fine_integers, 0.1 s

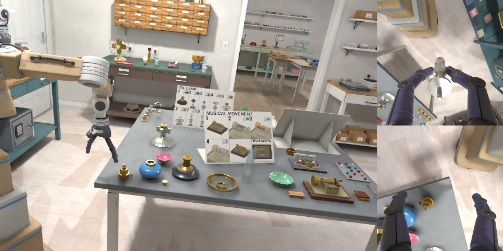R 305 -417 152, 1 0 -100, -17 99 0, 126, tips 0 -75 146, 0 74 147. L 301 282 434, 0 0 -100, 1 100 0, 21, tips 0 18 145, 0 -19 146. Base. Camera -476 -1292 766, 81 47 -36, 54 -84 10
30501,-41739,15163,-2644,31240,16,12610,0,-7499,14630,0,7409,14663,30131,28181,43355,-160,-31399,-47,2075,0,1843,14512,0,-1892,14603,0,0,0

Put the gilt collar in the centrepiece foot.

30941,-41473,15139,-2657,31300,-28,12610,0,-7557,14557,0,7400,14670,30714,28530,43179,-157,-31345,7,616,0,-721,13255,0,1945,12455,-402,-423,15
